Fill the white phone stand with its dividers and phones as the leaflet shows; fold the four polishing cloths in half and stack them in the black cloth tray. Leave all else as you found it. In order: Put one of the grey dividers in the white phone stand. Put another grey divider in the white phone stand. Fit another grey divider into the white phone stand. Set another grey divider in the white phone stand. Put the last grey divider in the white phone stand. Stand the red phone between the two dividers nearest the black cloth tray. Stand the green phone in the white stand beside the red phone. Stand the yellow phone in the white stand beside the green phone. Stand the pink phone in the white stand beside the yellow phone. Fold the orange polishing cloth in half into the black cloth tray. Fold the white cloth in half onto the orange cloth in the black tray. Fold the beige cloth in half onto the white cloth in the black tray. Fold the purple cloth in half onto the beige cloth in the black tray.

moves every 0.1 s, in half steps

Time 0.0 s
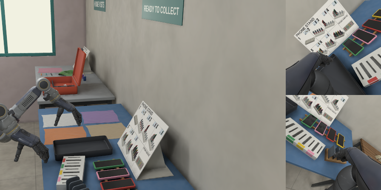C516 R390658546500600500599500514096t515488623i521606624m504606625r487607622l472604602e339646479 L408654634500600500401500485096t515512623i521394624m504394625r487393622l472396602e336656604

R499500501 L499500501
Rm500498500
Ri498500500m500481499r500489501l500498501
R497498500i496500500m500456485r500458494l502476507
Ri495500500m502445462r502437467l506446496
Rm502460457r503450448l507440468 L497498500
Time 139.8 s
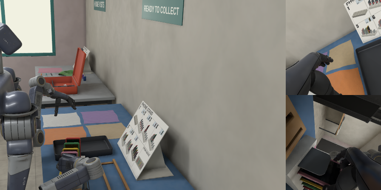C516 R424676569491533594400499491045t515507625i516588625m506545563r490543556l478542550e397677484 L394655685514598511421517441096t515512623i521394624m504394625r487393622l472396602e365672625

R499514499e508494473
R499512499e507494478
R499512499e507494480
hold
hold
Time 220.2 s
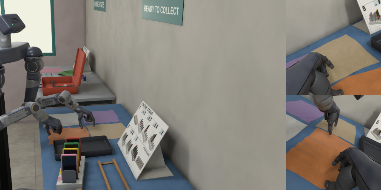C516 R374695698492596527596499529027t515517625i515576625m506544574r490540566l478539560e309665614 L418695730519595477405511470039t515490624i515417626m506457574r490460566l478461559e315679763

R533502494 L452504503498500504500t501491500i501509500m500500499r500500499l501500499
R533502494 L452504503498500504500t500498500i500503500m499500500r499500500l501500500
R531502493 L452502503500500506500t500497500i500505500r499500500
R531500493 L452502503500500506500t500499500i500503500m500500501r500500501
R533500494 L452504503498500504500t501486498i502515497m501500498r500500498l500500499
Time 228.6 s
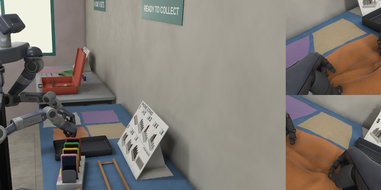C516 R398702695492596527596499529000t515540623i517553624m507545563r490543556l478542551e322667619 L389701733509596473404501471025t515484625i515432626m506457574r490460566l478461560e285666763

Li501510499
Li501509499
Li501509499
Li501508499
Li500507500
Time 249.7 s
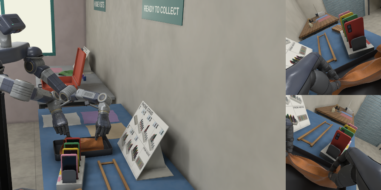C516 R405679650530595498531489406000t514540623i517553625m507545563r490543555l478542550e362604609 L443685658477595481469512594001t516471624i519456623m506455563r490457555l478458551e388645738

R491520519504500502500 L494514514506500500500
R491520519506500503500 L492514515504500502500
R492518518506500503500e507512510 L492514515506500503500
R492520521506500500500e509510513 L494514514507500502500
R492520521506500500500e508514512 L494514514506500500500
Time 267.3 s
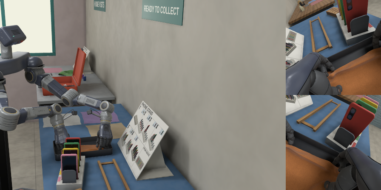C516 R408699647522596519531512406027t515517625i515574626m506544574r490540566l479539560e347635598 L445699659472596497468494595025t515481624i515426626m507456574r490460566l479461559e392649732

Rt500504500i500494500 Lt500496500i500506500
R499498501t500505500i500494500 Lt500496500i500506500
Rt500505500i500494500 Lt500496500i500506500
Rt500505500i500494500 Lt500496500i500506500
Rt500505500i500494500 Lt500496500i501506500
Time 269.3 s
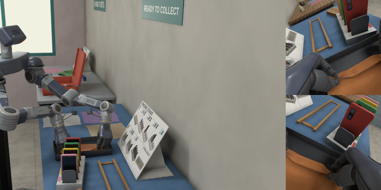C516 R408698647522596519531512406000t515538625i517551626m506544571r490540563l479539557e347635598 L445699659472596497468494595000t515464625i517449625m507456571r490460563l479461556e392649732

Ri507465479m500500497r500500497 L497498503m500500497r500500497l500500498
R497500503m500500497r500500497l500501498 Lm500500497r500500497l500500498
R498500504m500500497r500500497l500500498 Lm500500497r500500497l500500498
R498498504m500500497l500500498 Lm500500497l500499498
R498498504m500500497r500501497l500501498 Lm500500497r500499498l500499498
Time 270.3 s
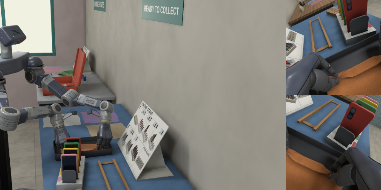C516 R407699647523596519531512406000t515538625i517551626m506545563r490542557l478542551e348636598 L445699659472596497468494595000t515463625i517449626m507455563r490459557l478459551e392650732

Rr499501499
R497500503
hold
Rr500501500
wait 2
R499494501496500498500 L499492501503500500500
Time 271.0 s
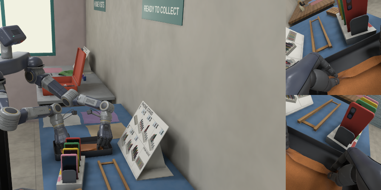C516 R407699648522596519531512406000t515538625i517551626m506545563r490543556l478542551e348636598 L445699659472596497468494595000t515463625i517449626m507455562r490457556l478459551e392650732

R499490501494500497500 L499486501504500502500
R499486501496500498500 L497482503
R499484501497500500500e507486502 L496482504
R498478504497500500500e508486503 L497478506499500499500
R497474506e506484500 L495472507
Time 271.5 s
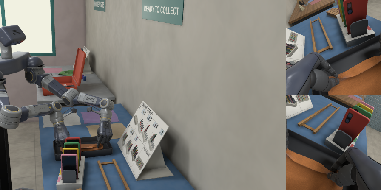C516 R407695648523596516531508405000t515538625i517551626m506545563r490543556l478542551e350633599 L445694660472596498468493595000t515463625i517449626m507455562r490457556l478459551e392648733

R497472508497500497500 L494468511497500500500
R495468510496500498500 L494464514
R494464514496500498500 L492462515496500498500
R494462517496500498500 L494460517496502498500
R492462518496500498500 L492460518497502500500
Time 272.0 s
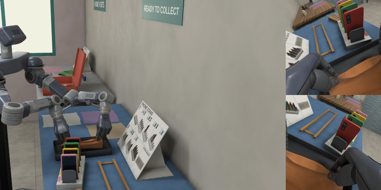C516 R406686651525596513531505405000t515538625i517551626m506545563r490543556l478542551e353629601 L444685663473596496469496595000t515463625i517449626m507455562r490457556l478459551e393652737

R492464518e518480514 L491458519496500498500
R492464521497500500500e519474512 L490460522
R492464524496500498500e522468515 L492462524497500500500
R490466525e525458521 L490462525496500501500
R490468525497500500500e522448521 L489464526
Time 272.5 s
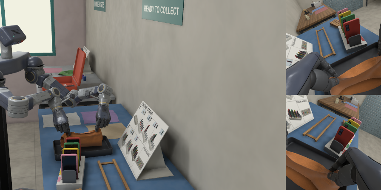C516 R404676656526596510531501405000t515538625i517551626m506545563r490543556l478542551e358621605 L441674668474596492469499595000t515463625i517449626m507455562r490457556l478459551e393654742

R489468526e520444525 L489466526
R489468529e519448526 L489466526499500499500
R490470531e516450526 L489466529
R490472531e514448530 L487468531
R489472529e511452530 L489470532
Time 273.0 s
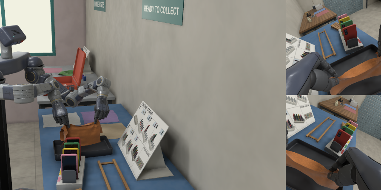C516 R402669663526596509531501405000t515538625i517551626m506545563r490543556l478542551e363607612 L439666675474596491468500595000t515463625i517449626m507455562r490457556l478459551e394655747

R489472529e510452534 L489470529
R489474529e508456533 L489472529
R490478528e507470526 L490474528
R492480524500500500500 L490476525
R492482521 L492480521
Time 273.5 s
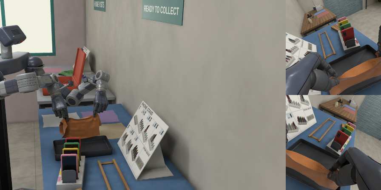C516 R399661671526596509531500405000t515538625i517551626m506545563r490543556l478542551e365597619 L436658684474596491468500595000t515463625i517449626m507455562r490457556l478459551e395655751

R492484518 L494484517
R494488517 L494484514
R494490511 L492488512
R497492508 L495492510
R497494506 L497494506
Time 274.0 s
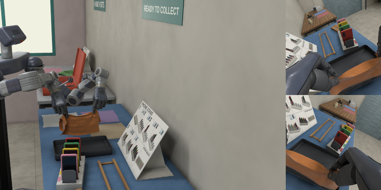C516 R398658675526596509531500405000t515538625i517551626m506545563r490543556l478542551e367596623 L435654687474596491468500595000t515463625i517449626m507455562r490457556l478459551e395654753

hold
hold
hold
hold
hold
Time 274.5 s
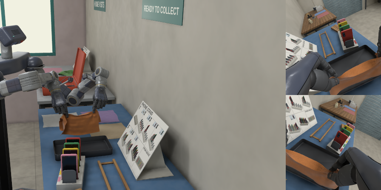C516 R398658675526596509531500405000t515538625i517551626m506545563r490543556l478542551e367596623 L435654688474596491468500595000t515463625i517449626m507455562r490457556l478459551e395654753

hold
hold
hold
hold
R500500494499500499500 L499500493
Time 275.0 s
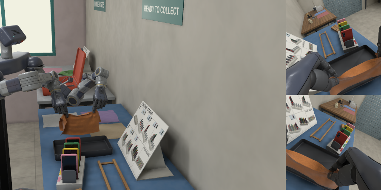C516 R398658675526596509531500405000t515538625i517551626m506545563r490543556l478542551e367596623 L435654687474596491468500595000t515463625i517449626m507455562r490457556l478459551e395654753

R502498485 L502500485497500500500
R504498478497500500500 L504500478496500498500
R505496473496500498500 L505500473496500498500
R506496465494500497500 L507500466496500498500
R508496458494500497500e476488473 L509500459494500497500
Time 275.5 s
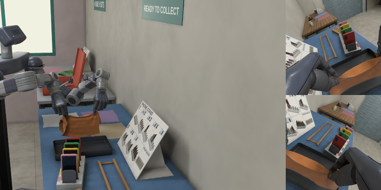C516 R400657667527596505531496405000t515538625i517551626m506545563r490543556l478542551e364595618 L437654680475596488469504595000t515463625i517449626m507455562r490457556l478459551e396653749

R509496454493500498500 L509502454492500497500
R511494452493500498500e477506469 L509502451492500497500
R511496450492500497500e479522465 L512502451493500498500
R511498450492500497500e477518466 L512504451493500498500
R512498451492500497500e479516471 L509506451492500497500
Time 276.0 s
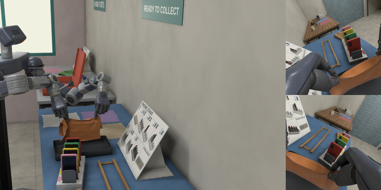C516 R404656653529596499531489406000t515538625i517551626m506545563r490543556l478542551e357597609 L441655666477595482469511595000t515463625i517449626m507455562r490457556l478459551e396649742

R511500452492500497500e477512472 L511504452492500497500
R511502452492500497500e477516472 L512506451492500497500
R512504454492500497500e478512476 L514508452492498497500
R513506455492500497500e481516479 L512510457492498497500
R512506459493502498500e484514482 L510510461493500495500
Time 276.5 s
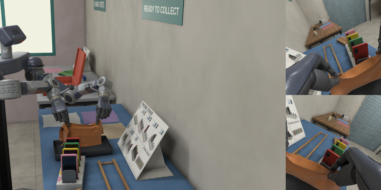C516 R408658640531595492531482407000t515538625i517551626m506545563r490543556l478542551e351601602 L445658652479594475469518593000t515463625i517449626m507455562r490457556l478459551e395645735

R509504468494502497500 L509506468493500495500
R507504475494500497500 L508504473494500497500
R504502480 L505504482496500498500
R503502486497500500500 L502502487496500498500
R500500494 L500502494
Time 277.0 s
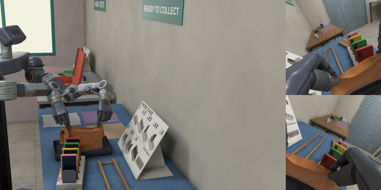C516 R410659633532594488530478407000t515538625i517551626m506545563r490543556l478542551e348602599 L447659646481594471470522593000t515463625i517449626m507455562r490457556l478459551e394642731

R500500500499500499500
R499498501
hold
hold
hold
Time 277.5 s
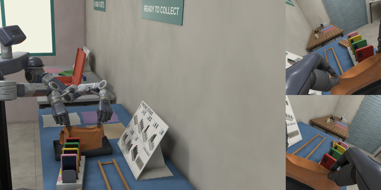C516 R410659633533594488530478407000t515538625i517551626m506545563r490543556l478542551e348602599 L447659646481594471470523593000t515463625i517449626m507455562r490457556l478459551e394642731

hold
R498506504 L497504503
R497512506 L497512503
R497518506501500501500 L497518506501500501500
R497522506 L497522508
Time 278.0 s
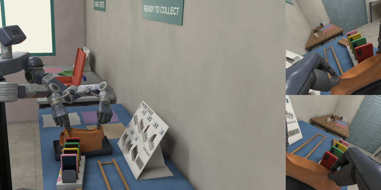C516 R409662634532594489530478407000t515538625i517551626m506545563r490543556l478542551e348603599 L447662646480594472470522593000t515463625i517449626m507455562r490457556l478459551e394643731

R497526508 L497524508
R495526510503500500500 L495524510501500499500
R495524510e508510503 L495524513503500500500
R494524511503500500500e508510503 L495524513
R494524514503500500500e510514505 L495522513503500500500
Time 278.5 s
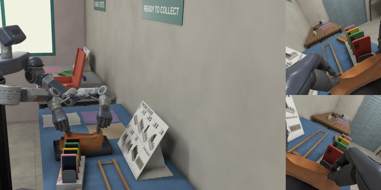C516 R409669636532594491530481407000t515538625i517551626m506545563r490543556l478542551e351607600 L446669649480594473470520593000t515463625i517449626m507455562r490457556l478459551e393648733

R495522515504500502500e510516505 L494522514504500502500
R495522515e511512506 L494522514504500502500
R494522514503500500500e510514505 L495520515503500500500
R494522517504500502500 L494522517504500502500
R494520517504500502500 L492520518504500502500
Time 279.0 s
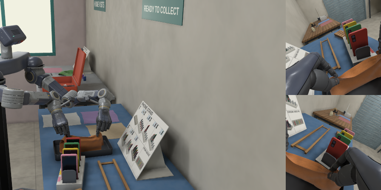C516 R407676641531595494531484406000t515538625i517551626m506545563r490543556l478542551e354611601 L445676653479595477469516594000t515463625i517449626m507455562r490457556l478459551e392652735

R494520517504500502500 L492518518504500502500
R492520518504500502500 L494520517504500502500
R492520518504500502500 L494518517504500502500
R494520517504500502500 L492520518504500502500
R494520517506500500500 L492520518506500500500
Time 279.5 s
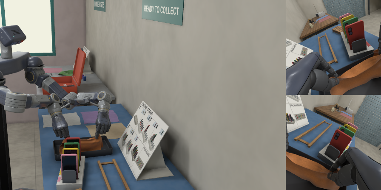C516 R406681645529596498531489406000t515538625i517551626m506545563r490543556l478542551e356616603 L443682658477595481469512594000t515463625i517449626m507455562r490457556l478459551e391656738

R493520520506500500500e508510506 L492518518506500500500
R493520520504500502500 L492518518504500502500
R492520518504500502500 L493518520504500502500
R492520518506500503500 L495518518506500503500
R492518518506500503500 L492518518506500503500
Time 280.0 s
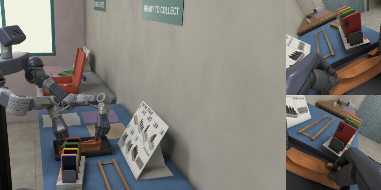C516 R404687650527596503531494405000t515538625i517551626m506545563r490543556l478542551e358620605 L442687662475596485469506595000t515463625i517449626m507455562r490457556l478459551e390659740

R492518518506500500500 L492518518506500500500
R493518520506500500500 L493518520506500500500
R493520520506500503500 L493518520506500503500e501504513
R493520520506500503500 L492518518506500503500
R492518518507500502500 L492518518507500502500
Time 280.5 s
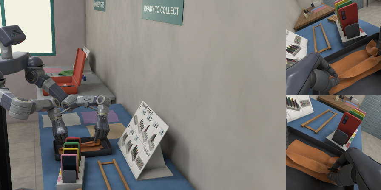C516 R403693655526596508531500405000t515538625i517551626m506545563r490543556l478542551e360625606 L440692668474596491469501595000t515463625i517449626m507455562r490457556l478459551e389662743

R492518518507500502500 L492518518507500502500
R492518518507500502500 L492516518507500502500
R494516517507500502500e503506503 L492516518507500502500
R495512515507500502500 L495512515507500502500
R495510513 L497508511
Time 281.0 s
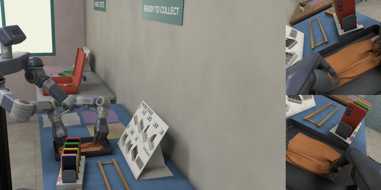C516 R401697660524596514531506405000t515538625i517551626m506545563r490543556l478542551e360628607 L439696672472596496468494595000t515463625i517449626m507455562r490457556l478459551e388664745

R495506507503500500500 L497504506503500500500
hold
hold
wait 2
Rt504533483i506469482m500500501 Lt504466483i506532482m500500501
Rt502515493i502487494m500499505r500500503l500500502 Lt502483492i502514493m500501505r500502503l500501501
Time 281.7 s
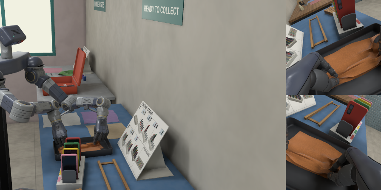C516 R401698660524596515531507405000t515538625i517551626m506545563r490543556l478542551e360629607 L438697672472596498468493595000t515463625i517449626m507455563r490457556l478459551e388664745

Rt501494498i499512500m500499509r501496506l501497505 Lt501505498i499490499m500502508r500501505l501502505
Rt500486500i498518500m500501508r500497508l501497507 Lt501513500i499482500m500500506r500502506l501502508
Rt500484500i498520499m500500503 Lt500515500i498480500m500500503
Rt500489501i499511500m500500502r500501503l500500504 Lt500510501i499488501m500500502r500500502
Rt500497500i500503500r500500502 Lt500503500i500497500m500500502r500500502
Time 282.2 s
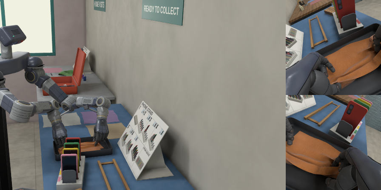C516 R401698660524596515531507405019t515523624i515571625m506544572r490540565l478539559e360629607 L438697672472596498468493595019t515476624i515429625m507457571r490459563l479461559e388664745

Rm500500502 Li500501500m500500502r500500502l500500501
L497500503m500500502r500500502
R497498503m500500502 Lm499500502r500500502
R497498506 L497498506
R497496508 L497496508m500500501
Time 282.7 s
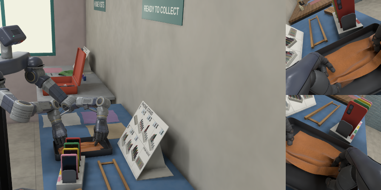C516 R401697661524596515531507405018t515524624i515570625m506544574r490540566l478539560e360629608 L438697673472596498469493595018t515476624i515430625m506457574r490460566l479461560e388664746

R497494508 L497494508
R495490507 L495490507
R497486506 L495484507
R497480506 L497480506
R497472506 L497472506
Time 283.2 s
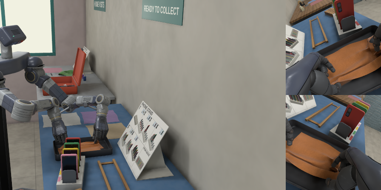C516 R400693663524596515531507405018t515524624i515570625m506544574r490540566l478539560e361629608 L438693675472596498468493595018t515476624i515430625m507457574r490460566l479461560e388664747

R497464506 L497464506
R497460506e503478500 L497460506
R497462506e503478500 L497460506
R498468504e503484503 L497466506
R498476504e503486503 L497474503
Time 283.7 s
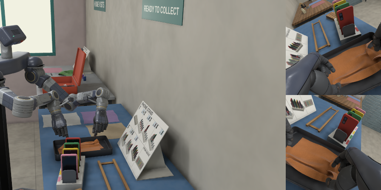C516 R400684664524596515531507405018t515524624i515570625m506544574r490540566l478539560e362624609 L437683676472596498468493595018t515476624i515430625m507457574r490460566l479461560e390662747

R498484504e503490503 L497484503
Re500500500 L499492501
hold
hold
R497500500
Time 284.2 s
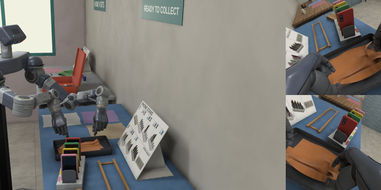C516 R400683664524596515531507405018t515524624i515570625m506544574r490540566l478539560e362623609 L437682676472596498468493595018t515476624i515430625m507457574r490460566l479461560e390661747

hold
Lt500505500i500496500
L503500497496500498500t500513500i500487500
L508500490489500497500t500521500i500480500
L510500488486500497500t500525500i500475500
L512500486485500495500t500521499i500480499
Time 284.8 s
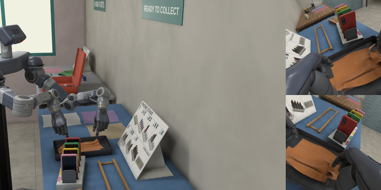C516 R400682664524596515531507405018t515524624i515570625m506544574r490540566l478539560e362623609 L440682674474596490468501595056t515501625i515404626m506457574r490460566l479461560e390661747

L513500485485500495500t500515498i500486498
L513500485483500494500
L513502485483500494500t500504499
L512502484485500495500
L513500485485500495500
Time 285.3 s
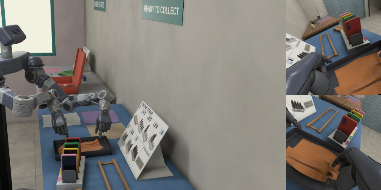C516 R400682664524596515531507405018t515524624i515570625m506544574r490540566l478539560e362623609 L444682669479595476469517594072t515512623i515395624m506457574r490460566l479461560e388663746

L513500485483500494500
L513502485483500494500
L511500485483500494500
L511502485483500494500
L513502485483500496500
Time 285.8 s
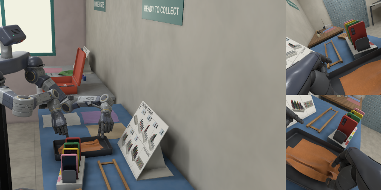C516 R400682664524596515531507405018t515524624i515570625m506544574r490540566l478539560e362623609 L448683664484591461471533590072t515512623i515395624m506457574r490460566l479461560e387664745

L513502485483500496500
L513502485485500495500
L508510488490500495500
L505518490
L503526489
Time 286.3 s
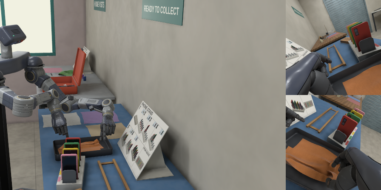C516 R400682664524596515531507405018t515524624i515570625m506544574r490540566l478539560e362623609 L451686660486587453472542586072t515512623i515395624m506457574r490460566l479461560e387664743

L503524489
L502520490
L500516494
L499508499
hold
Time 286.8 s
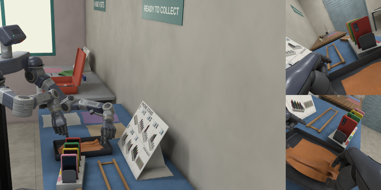C516 R400683664524596515531507405018t515524624i515570625m506544574r490540566l478539560e362623609 L452691657486587453472542586072t515512623i515395624m506457574r490460566l479461560e387663741

hold
hold
L499508501
L499518501
hold
L497504500
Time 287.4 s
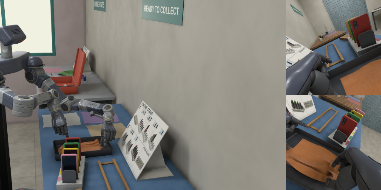C516 R400683664524596515531507405018t515524624i515570625m506544574r490540566l478539560e362623609 L452693657486587453472542586072t515512623i515395624m506457574r490460566l479461560e387663740

hold
hold
L499500501
L499502501
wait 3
L500500500
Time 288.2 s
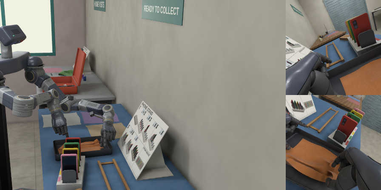C516 R400683664524596515531507405018t515524624i515570625m506544574r490540566l478539560e362623609 L452694657486587453472542586072t515512623i515395624m506457574r490460566l479461560e387663740

L499500499
L499500496500498497500
L500500492
L501500489500498497500
L502498485502498496500
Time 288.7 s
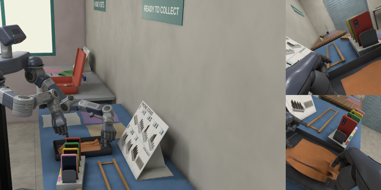C516 R400683664524596515531507405018t515524624i515570625m506544574r490540566l478539560e362623609 L453694655489588453471542586072t515512623i515395624m506457574r490460566l479461560e387662739

L502498485502498496500
L503498486500498494500
L502498487502498496500
L501498486502498496500
L502498487
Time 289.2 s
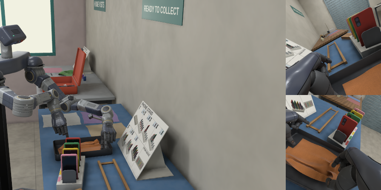C516 R400683664524596515531507405018t515524624i515570625m506544574r490540566l478539560e362623609 L454694651493589454472542586072t515512623i515395624m506457574r490460566l479461560e387661737

L500500492500498497500
L500498494500498497500
L499500496
hold
hold
hold
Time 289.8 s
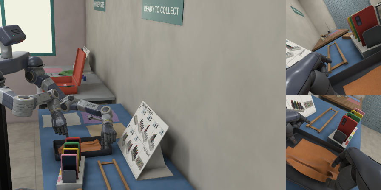C516 R400683664524596515531507405018t515524624i515570625m506544574r490540566l478539560e362623609 L454694649495589454471542586072t515512623i515395624m506457574r490460566l479461560e387660735

L497492506501500499500
L495488510503500500500
L492490518504500502500
L490494528504500502500
L490498531504500502500
